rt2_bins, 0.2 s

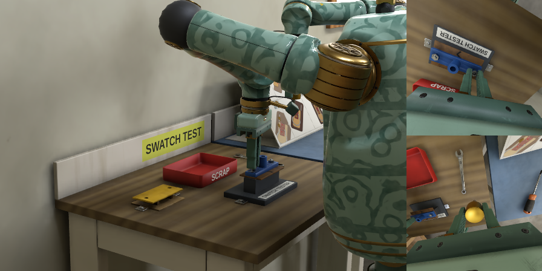R 406 -287 1061, 0 1 -100, 0 -100 -1, 37. L 352 17 945, 1 0 -100, -18 98 0, 12. Base. Camera -387 1345 1387, 54 -81 -24, -83 -55 1

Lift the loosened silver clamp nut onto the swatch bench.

0 128 128 128 128 128 128 181 128 128 128 128 127 152 255 128 128 128
